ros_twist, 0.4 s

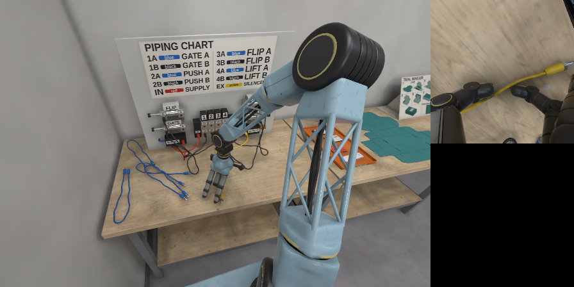R 579 -18 8, -2 1 -100, -72 69 2, 29, tips 0 -27 158, 30 125 157, 0 25 160, -30 123 158. Base. Head -16 40. Camera 22 180 749, 74 -21 -64, -28 -96 0

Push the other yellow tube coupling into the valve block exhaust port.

twist: {linear: {x: 0.001, y: 0.001, z: 0.052}, angular: {x: 0.00, y: 0.00, z: 0.00}}
gripper: {position: 0.035}
thumb: {thumb_x: 0.000, thumb_y: -0.006, thumb_z: 0.000}
index: {index_x: 0.000, index_y: -0.003, index_z: 0.002}
middle: {middle_x: 0.000, middle_y: 0.008, middle_z: 0.000}
ring: {ring_x: 0.000, ring_y: 0.000, ring_z: 0.000}
cmd_vel: {linear: {x: 0.000, y: 0.000}, angular: {z: 0.000}}
head: {pan: 0.00, tilt: 0.00}
